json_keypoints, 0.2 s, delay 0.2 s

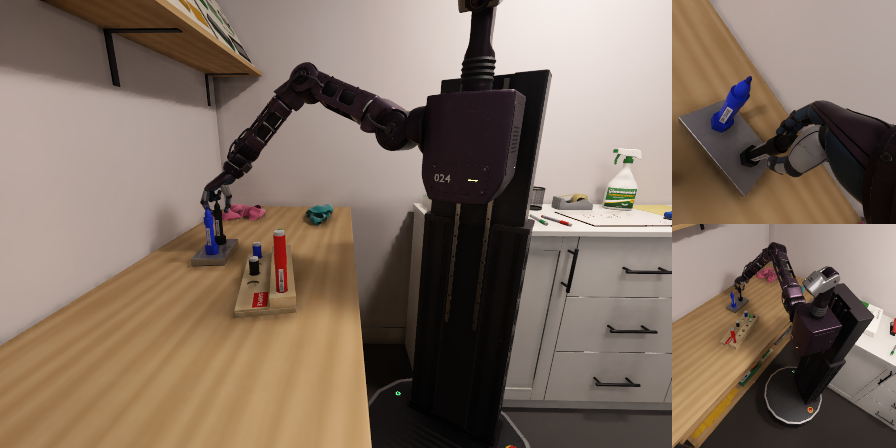R 271 -651 927, 0 0 -100, 82 -57 0, 30, tips 13 18 104, 20 60 105, 6 60 105, -8 34 53, -18 33 49. Base. Camera 806 192 1146, -77 -58 -27, -60 80 0
{"arm": {"points": [271.1, -650.0, 1047.4, 250.9, -636.5, 927.3, 291.6, -664.6, 927.5], "thumb": [12.5, 18.3, 104.3], "index": [20.3, 60.4, 105.4], "middle": [5.6, 60.4, 104.9], "ring": [-8.4, 33.8, 53.1], "little": [-18.1, 32.7, 48.6]}, "base": [0.0, 0.0, 0.000]}

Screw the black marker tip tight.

{"arm": {"points": [270.3, -651.1, 1047.7, 250.6, -652.6, 927.7, 290.5, -650.6, 927.7], "thumb": [12.6, 23.7, 104.3], "index": [20.1, 58.1, 105.4], "middle": [5.6, 55.2, 105.8], "ring": [-8.4, 33.7, 56.0], "little": [-17.2, 32.6, 49.4]}, "base": [-0.2, 0.0, 0.000]}
